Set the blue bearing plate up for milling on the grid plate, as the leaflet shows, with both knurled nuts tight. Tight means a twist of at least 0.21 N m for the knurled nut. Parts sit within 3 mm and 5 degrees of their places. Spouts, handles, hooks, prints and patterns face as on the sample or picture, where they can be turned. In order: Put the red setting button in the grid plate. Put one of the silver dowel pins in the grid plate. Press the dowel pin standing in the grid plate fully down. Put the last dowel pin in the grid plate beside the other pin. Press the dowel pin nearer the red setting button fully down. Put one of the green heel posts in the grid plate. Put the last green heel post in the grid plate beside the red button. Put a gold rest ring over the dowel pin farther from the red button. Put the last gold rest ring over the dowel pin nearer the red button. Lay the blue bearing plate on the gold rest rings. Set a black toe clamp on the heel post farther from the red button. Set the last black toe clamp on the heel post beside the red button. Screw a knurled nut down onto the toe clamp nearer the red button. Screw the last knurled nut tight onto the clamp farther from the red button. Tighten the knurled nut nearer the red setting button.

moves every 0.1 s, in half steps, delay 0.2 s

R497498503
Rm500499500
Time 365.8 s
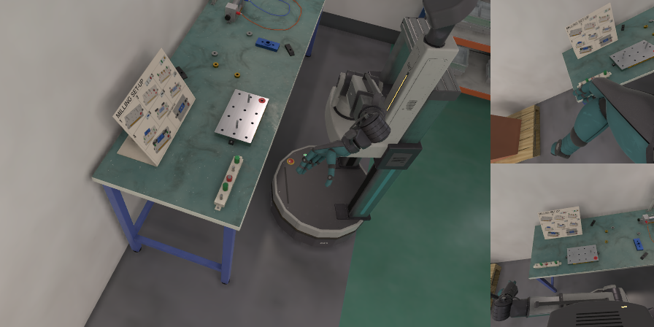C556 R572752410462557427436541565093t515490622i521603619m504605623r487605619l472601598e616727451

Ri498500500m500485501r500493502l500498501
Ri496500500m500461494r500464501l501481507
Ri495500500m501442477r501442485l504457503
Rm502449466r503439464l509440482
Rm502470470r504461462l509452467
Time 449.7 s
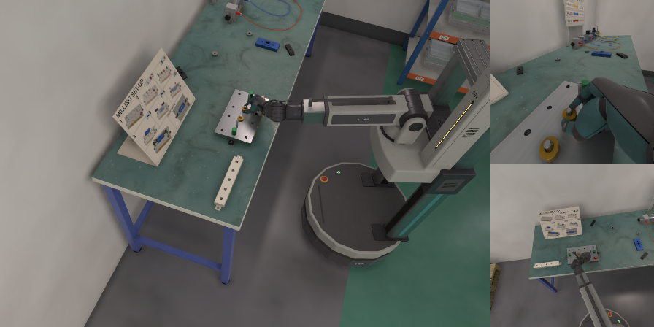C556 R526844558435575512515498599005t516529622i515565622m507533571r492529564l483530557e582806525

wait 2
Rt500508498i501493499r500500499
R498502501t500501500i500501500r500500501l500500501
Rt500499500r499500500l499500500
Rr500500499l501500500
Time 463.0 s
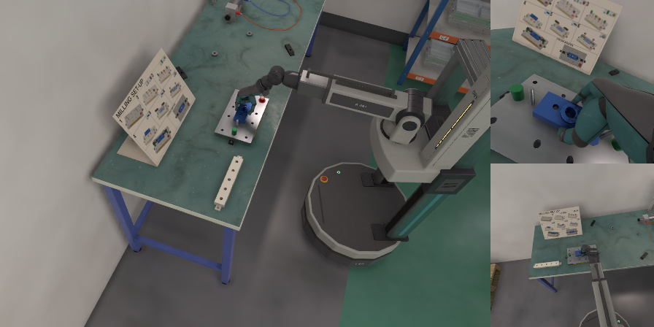C556 R523840551490594468405501531026t515514622i515576623m507533570r492529564l483531556e579793556

Rt500499500i500501500r500500499
Rr499500500
R498502501r499500500
R498498501t500499500i500501500r500500499
R500492500t499497500i500503500r500500499
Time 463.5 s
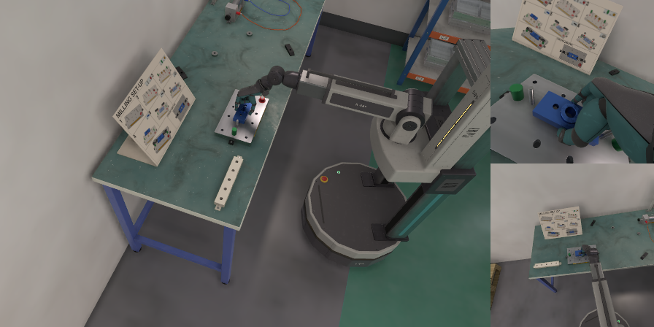C556 R523840551490594468405501531028t516512622i515579623m507533570r492529564l483531556e579793556

R500484500t499494499i500508499m500500505r500500503l500500503
R498480501t500494499i500508499m500501511r499501507l500500508
R497480500t500497500m500502511r499501505l500500506
R499488498m500503510r499503506l499501509
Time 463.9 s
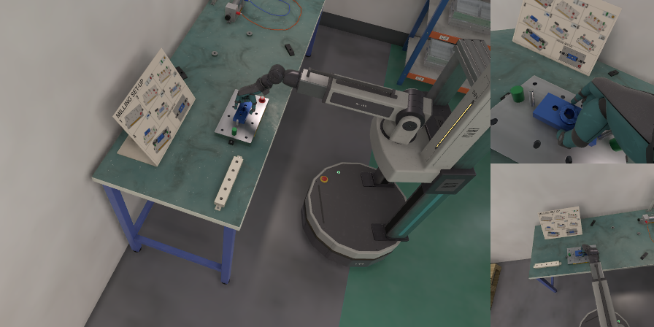C556 R523838551490594468405501531035t515508622i515584623m507533572r492529566l483530558e580792556

R500496500t500501500m500503507r500502505
Rr500501503l500501505
Rt500501500r500500502
Rm500500501r500500502l501501502
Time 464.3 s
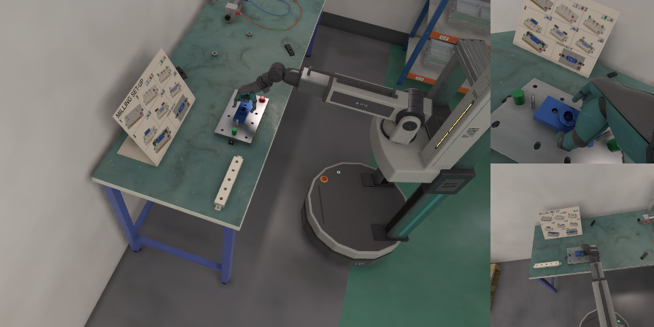C556 R523835551490594468405501531040t515506622i515587622m507536585r492531575l482531567e579790556

Rl500501502
Rr500500502l500501502
Rl500501502
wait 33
Rt500499500i500497501
R498498501t500503500i500488501
R500494506500502500500t500506500i500489501
R512482527498518501500t500510500i500494500
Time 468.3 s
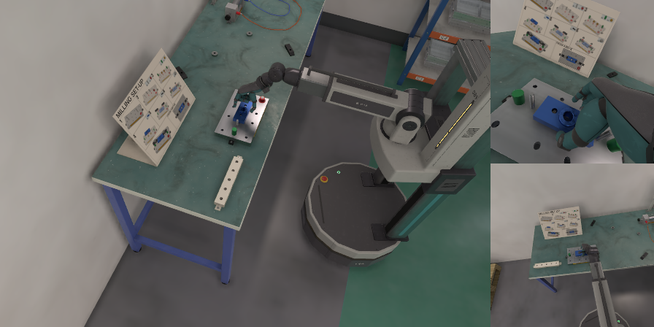C556 R523835551490594468405501531040t515507622i515587622m507536586r492531578l482532570e579790556

R526470552496536501500t500509500i500498500
R535470575494548502500t500507500
R542480590495554504500t500506500i500497500
R547488596495556504500t500499499i500493499r500500499
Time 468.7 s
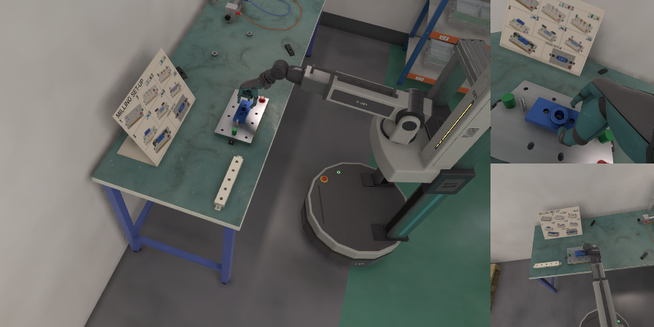C556 R526831557485594468410501544026t515515622i515577623m507536586r492531578l482532570e583787557

R547490596497558505500t500496500i500498500
R547494596497558505500t500499500
R549498595497558505500t500502500
R549500595500558506500t500505500
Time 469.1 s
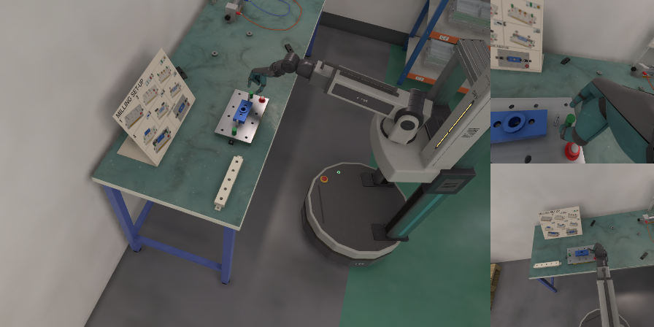C556 R535828578470592474436501577021t515517622i516572623m507536586r492531578l482532570e594785563

R550500594500558506500t500508499i500492499m500500499r500500499l501500499
R553502591500558506500t500502500i499500500m500500501r499500500l500500501
R553504591500558506500l500500501
R555506590502558506500i500504500
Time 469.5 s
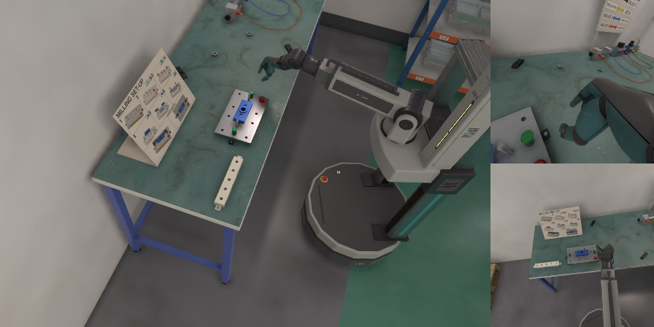C556 R546827599457589488475501597018t515521622i515573623m507536586r492531578l482532570e600785569

R557506588502558506500
R558508587502558506500r500500499
R557512586504558505500
R557514586504558505500
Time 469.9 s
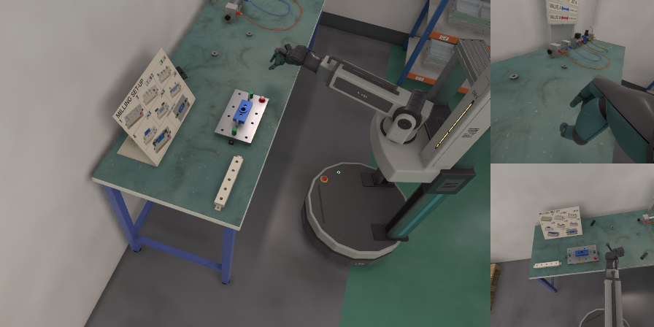C556 R558828620451587508518501598018t515521622i515574623m507536587r491531579l481532571e603787576

R558514584505558506500
R558518584507558505500
R557522583505558503500
R554526583505558503500
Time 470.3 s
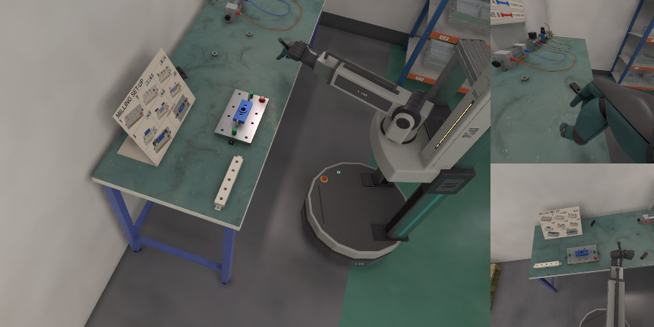C556 R572830639455584531557500582019t515521622i515574623m507536587r491532578l481532571e602790586

R549530579507556502500
R537534568506550500500
R527536556506540500500
R516534541503526500500
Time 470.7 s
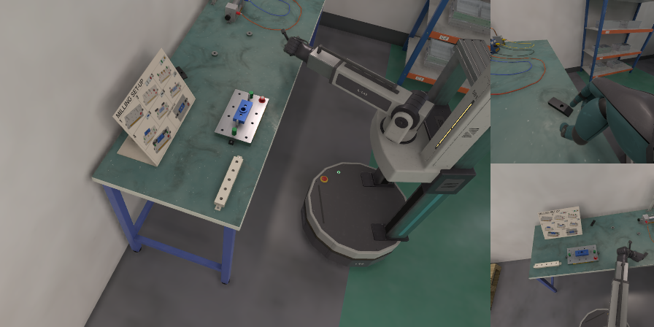C556 R584835658470581551586500551019t515521622i515574623m507536587r491532578l481532571e597796601

R506530526502512499500
R500518513502504499500
R498506504500502500500
R499500498
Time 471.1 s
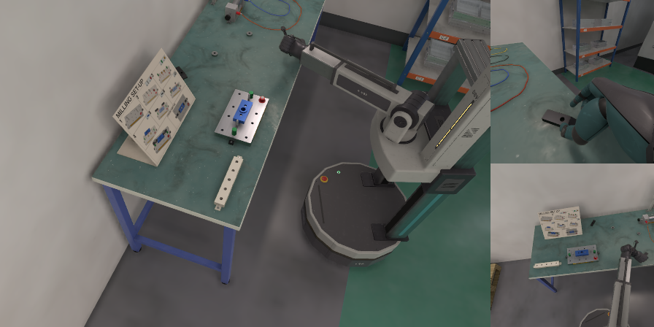C556 R589843668481579558595499532019t515521622i515574623m507536587r491532578l481532571e592803611

hold
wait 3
R496498498
hold
hold
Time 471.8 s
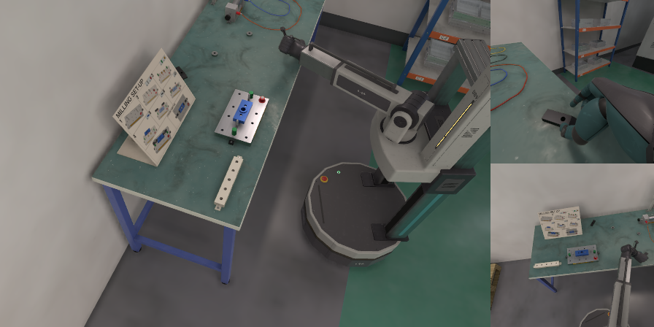C556 R589843668482579558595499531019t515521622i515574623m507536587r491532578l481532571e592804612

hold
R495518512
R492534525
R491536526
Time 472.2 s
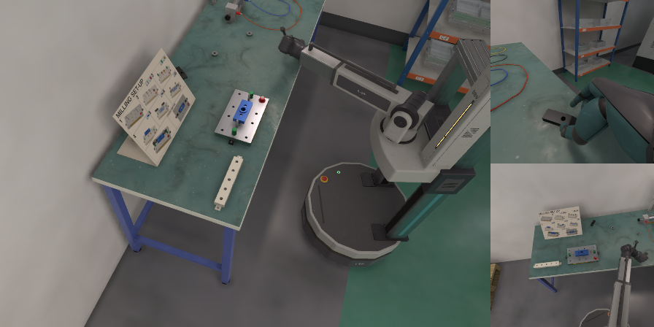C556 R589844668481579558595499531019t515521622i515574623m507536587r491532578l481532571e592804612

R493528519
R495514510
hold
hold
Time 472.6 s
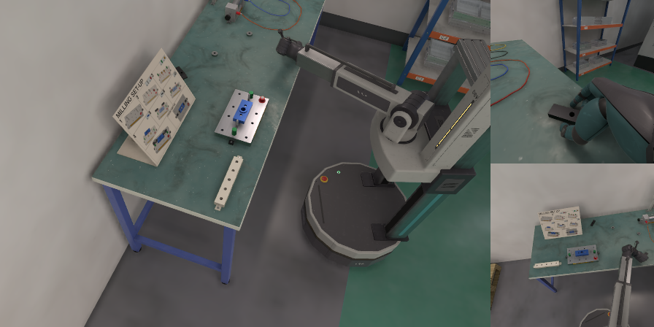C556 R587851674482579558595499531019t515521622i515574623m507536587r491532578l481532571e590810617

R498502501t500501500
Rt500505500i500497500
Rt499508500i500493500
Rt499511500i500490500
Rt499511500i501490499
Rt498505500i500496500
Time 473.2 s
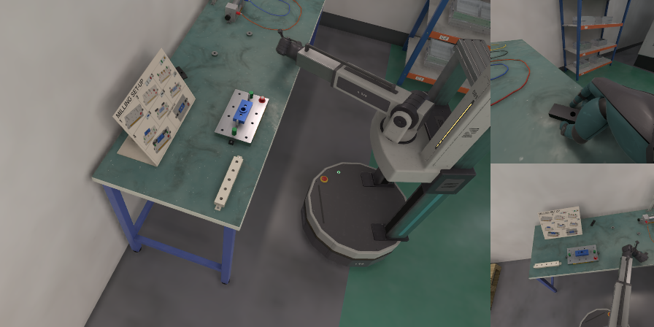C556 R587851674481579558595499531014t516525622i515571623m507536587r491532578l481532571e590810617

Rt499505497i501494499m500500498r500499498l501500499
Rt500512495i502487498m500498496r501499496l502499496
Rt500517493i503482496m500498496
Rt499511496i501489498m500498496r500499496l502499496
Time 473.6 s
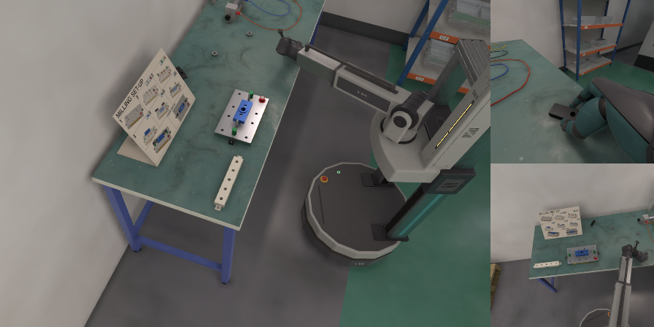C556 R587851674481579558595500531008t517529623i515567623m507536587r491531578l481532570e590810617

Rt499506498i500494499m500498496r500499496l502500496
R499494498m500498496r500499496l501500496
R497482497500498500500m500499496r500499496l501499496
R494458490500486500500t501507498m500499496r500499496l501499496
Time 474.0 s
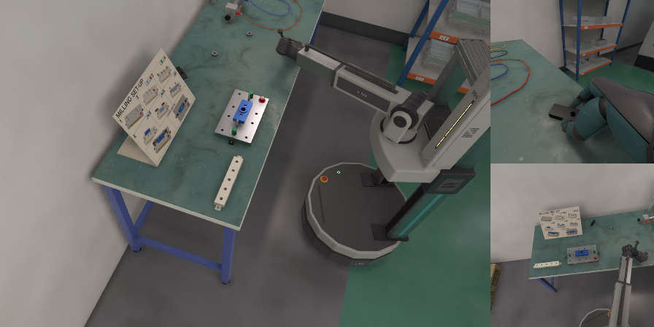C556 R587851674481579558595499531006t516529622i515566623m507534582r492530574l483531565e590810617

R489438475500472500500m500499496r500499496
R477430448500460500500t502508498i501493499m500499496r500499496
R466432426500454500500t502510497i502491498m500499496r500499496l500501499
R459444411502450499500t502511497i502489498m500500497r500500496l500501499
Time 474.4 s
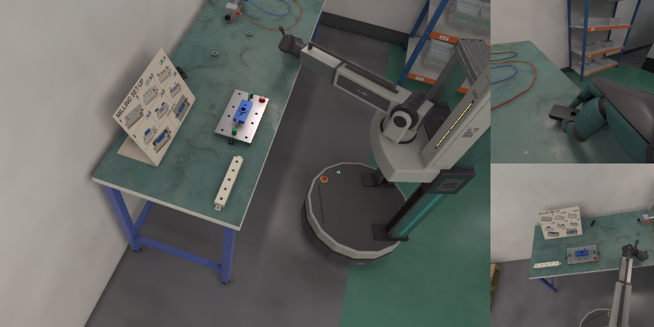C556 R586843671475579556591500541006t515529622i515566623m507532577r492529569l484530560e593803613

R455456407500450500500t502513496i502487497m500500497l500501499
R451466405500450500500t502515495i502486497r500500497l500500499
R451472405500450500500t502517494i502484496m500501498r500500497
R450476404498450501500m500501498
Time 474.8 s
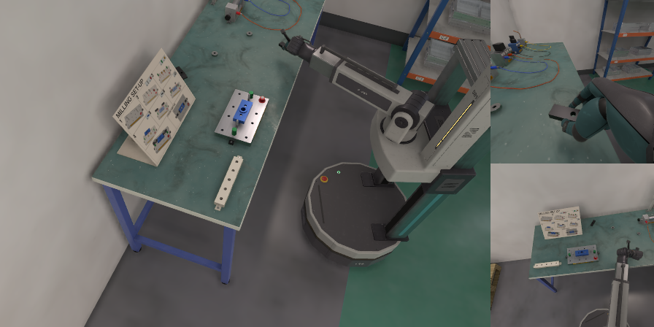C556 R577830652457580543570499571005t516529622i516566623m507532573r492528566l483531558e601792594

R447480403498450501500i502484496
R445482405498450501500
R443484404498450501500
R443488404498450501500
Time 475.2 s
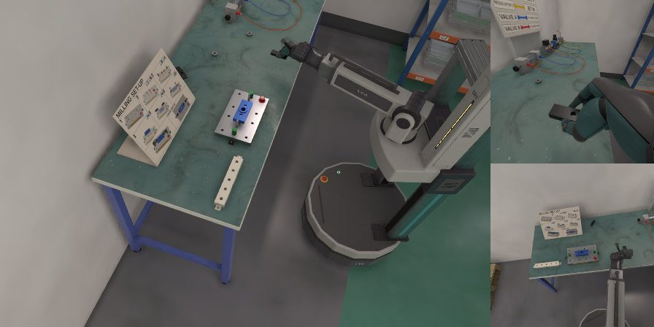C556 R565825630445580524539499592005t516529621i516566623m507533570r492528565l483531557e606788579

R443490404498448501500
R440490404498448501500
R440492404498450501500
R444496403498450501500
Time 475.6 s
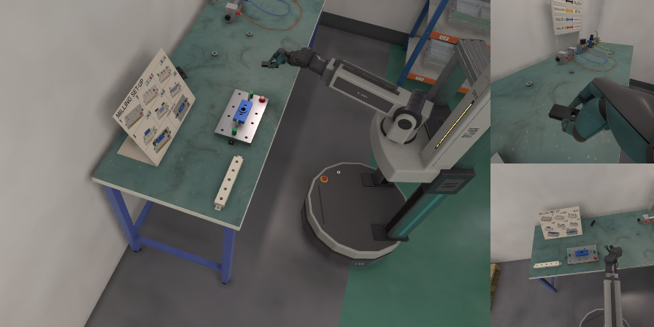C556 R553822608440580501502500600005t516529621i516566623m507533570r492528565l483531557e608786569

R449498399498450501500
R450500398497450500500
R450500398499448498500
R450502398497448500500
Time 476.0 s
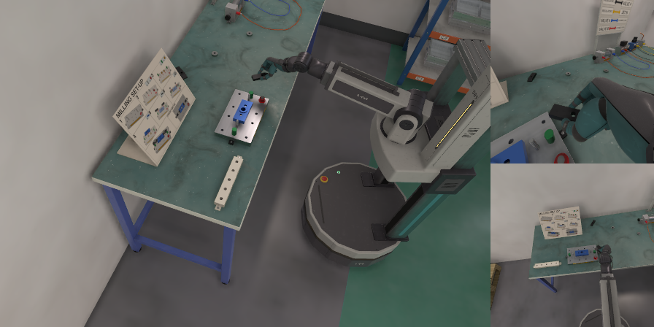C556 R541820585443580479465500594005t516529621i516566623m507533570r492528565l483531557e605785562

R449506399497450500500
R449508399498450501500
R447510401497450500500
R448512405497452500500
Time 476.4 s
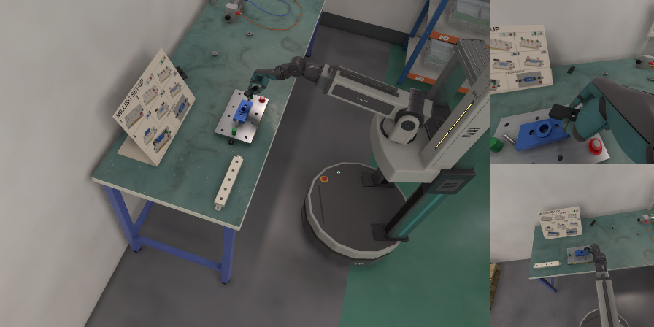C556 R531821562456580459432501574005t516529621i516566623m507533570r492528565l483531557e598784557

R450514414497456500500
R458518426497462500500t503516495
R465522440497468500500
R475524458497480500500
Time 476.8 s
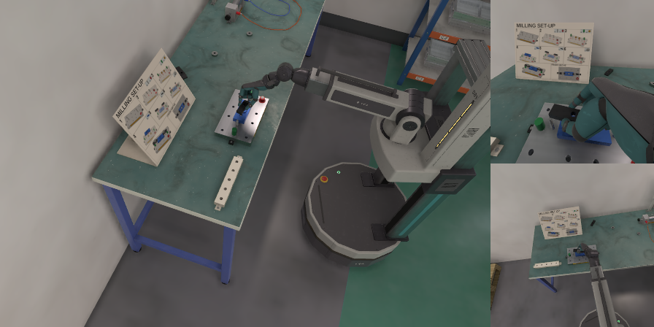C556 R522823540473580446411501545005t516529621i516566623m507533570r492528565l483531557e585786552

R484524475499490498500
R491516489
R496506498
hold
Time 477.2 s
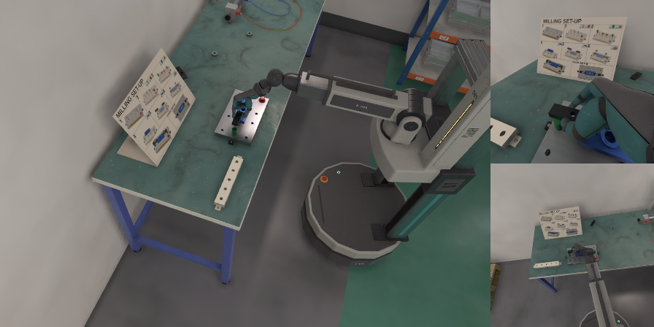C556 R517828530483579442405501530005t517529622i516566623m507533570r492528565l483531557e577790549

hold
hold
hold
R500500503
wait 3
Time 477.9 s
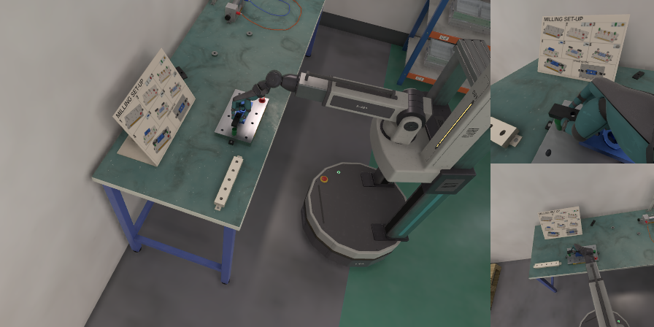C556 R516829530483579441405502530005t517529622i516566623m507533570r492528565l483531557e577791549

R500502500500500503500
R500506500501498507500
R500510500502498506500
R500512500501498504500
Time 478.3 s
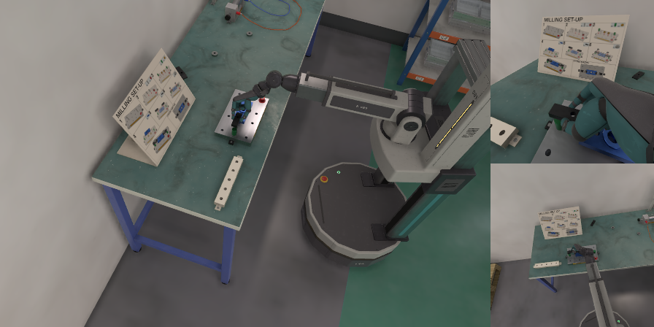C556 R516829530482579441404500530005t517529622i516566623m507533570r492528565l483531557e577791549

R500512500
R498510501
R498510501
R500510500
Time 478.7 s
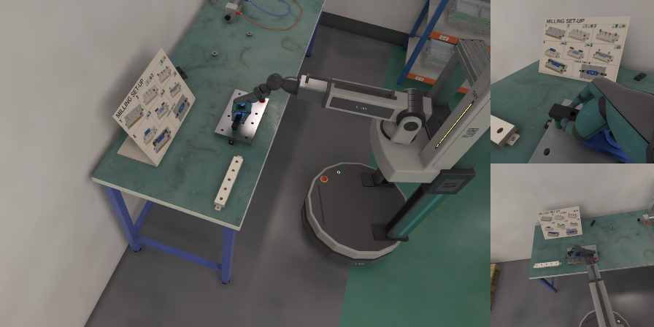C556 R516832529480579442404497528005t517529622i516566623m507533570r492528565l483531557e578794549

R500510500
R498510501
R498510501
R500510503
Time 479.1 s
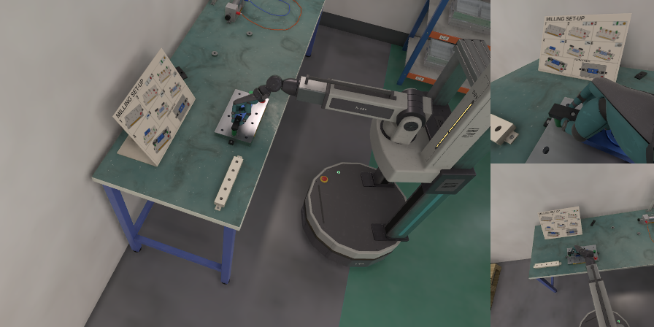C556 R516834529480579442404497528005t517529622i516566623m507533570r492528565l483531557e578796549

R500508503
R498504501
hold
hold
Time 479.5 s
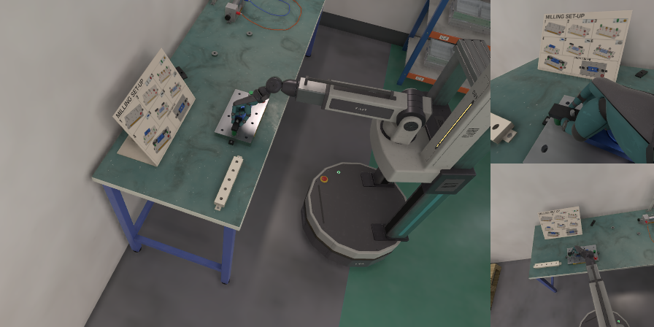C556 R516836530480579442404497528005t518529622i516566623m507533570r492528565l483531557e578798549

R500502500t500508498i501492499
Rt499500500i500499500r500501500
Rt500499500i500501500r500499500
Rt500499500r500499500
Rt500499500i500501500r500500499
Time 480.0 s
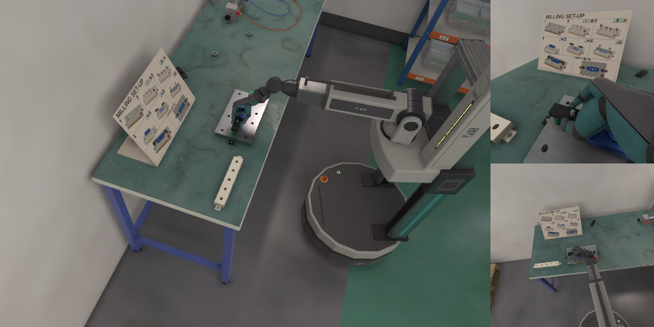C556 R516836530480579442404497528006t518529622i516567623m507533570r492528565l483531557e578798549

Rt500499500
R498502501t500495500i500505500m500500501r500501500l500500501
Rt499494500i500507500m500502505r500500503l500499505
Rt498495500i500505500m500501510r499502509l500500508
Rm500500509l500500506
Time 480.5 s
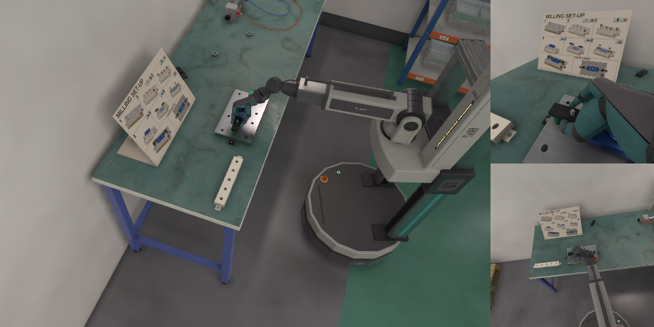C556 R516837530480579442404497528011t518525622i516570623m507533571r492528565l483531557e578799549

Ri499500500m499502509r499501504l500502508
R500490500t499499500m499502507r500501503l500502506
R500474500m500502504r500501503
R485462497510492497500m500501503r500501503
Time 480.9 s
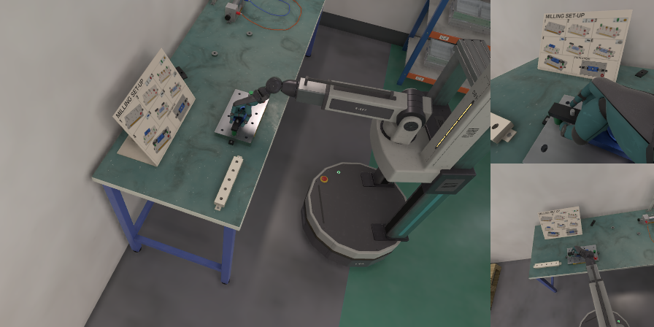C556 R516836530480579442404497528018t516522622i515574623m506534582r492530574l482531566e578799549

R462456495528480492500m500501502l500501502
R440460494538470492500l500501502
R426470490540466492500
R441484492532476494500
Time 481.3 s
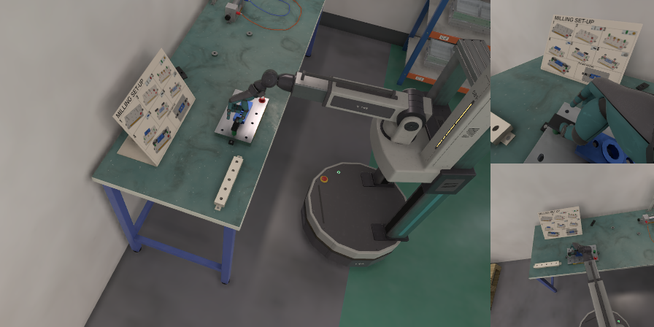C556 R511828529489587451402497518019t515521622i515574623m506536586r492531578l482532569e572790548

R473494496514490498500l500500501
hold
hold
hold
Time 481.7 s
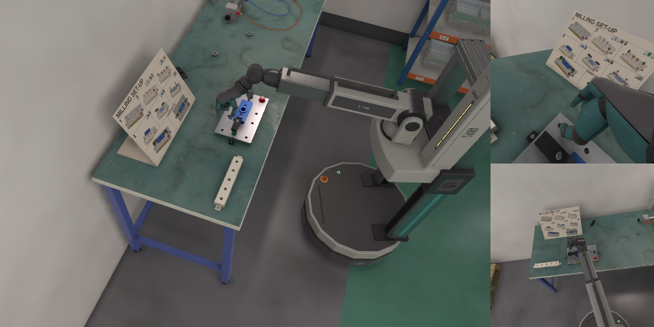C556 R502825528498594467400499503019t515521622i515574623m506536587r492531578l482532570e556781545

hold
B500499500
B501494500
B502485500
B504474500
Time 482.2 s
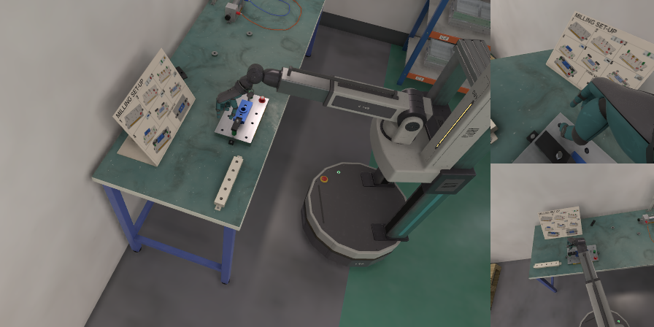C556 R502825528497594467400498503019t515521622i515574623m506536587r492531578l482532570e556781545

B505465501
B507457501
B508449501
B509443501
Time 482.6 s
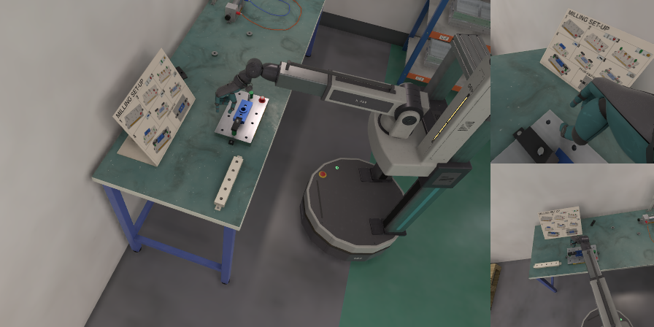C556 R500825539497594467400498503019t515521622i515574623m506536587r492531578l482532570e554781556

B509439501
B509436500
B510434500
B510435501
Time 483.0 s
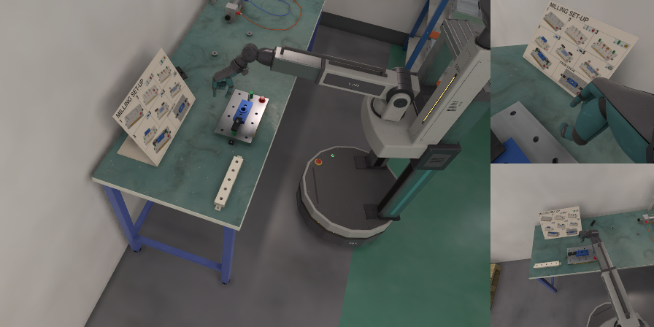C556 R496825563498594467400498503019t515521622i515574623m506536587r492531578l482532570e550781580

B510437501
B509441501
B508446501
B507453501
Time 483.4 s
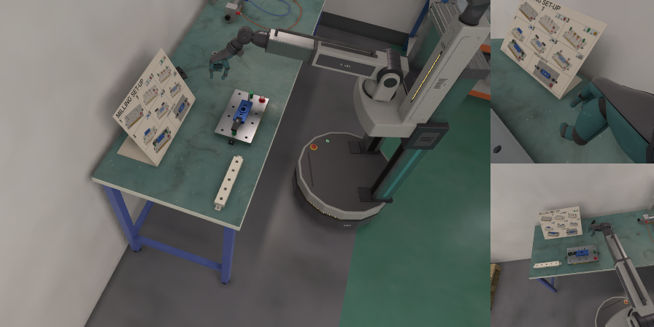C556 R491825595498594467400498502019t515521622i515574623m506536587r492531578l482532570e544781614

B506461501
B505469500
B503479500
B501490500
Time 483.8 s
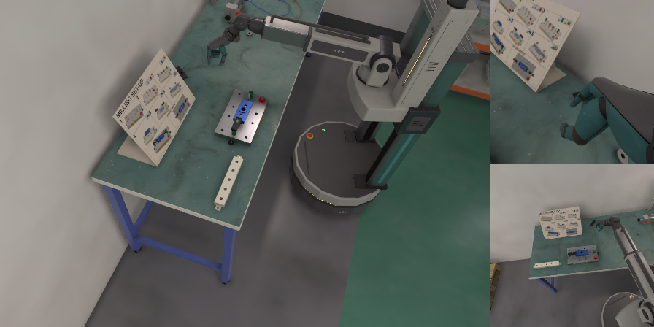C556 R488825612498594467400498502019t515521622i515574623m506536587r492531578l482532570e542781629

hold
hold
hold
hold
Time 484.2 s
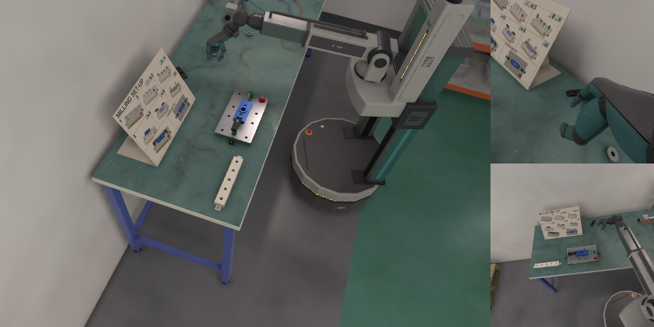C556 R487825618498594467400498502019t515521622i515574623m506536587r492531578l482532570e541781635

R465498496518486500500
R431496490537472500500
R417500489544468502500
R421504491546468505500
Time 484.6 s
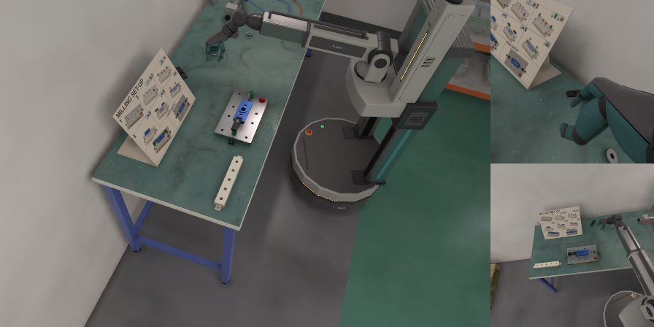C556 R485825617499596472400498498019t515521622i515574623m506536587r492531578l482532570e538780633

R424510491545466509500
R428516493543466513500
R430524494543468516500
R434532496541468518500
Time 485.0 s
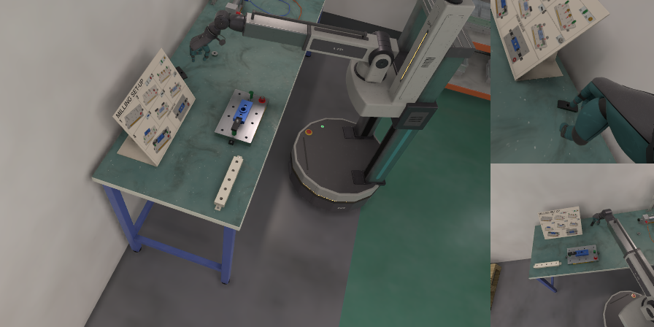C556 R467826616498600506404500472019t515521622i515574623m506536587r492531578l482532570e518778624

R445540497537468519500
R456548501532472520500
R471544503521482516500
R487536503509492508500
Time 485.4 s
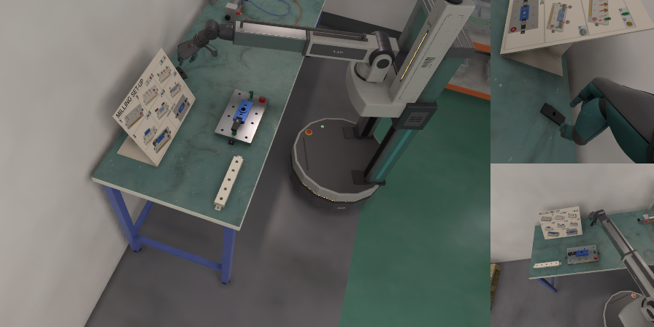C556 R452833616481592533414501449019t515521622i515574623m506536587r492531578l482532570e508785617

R497520503
hold
hold
hold
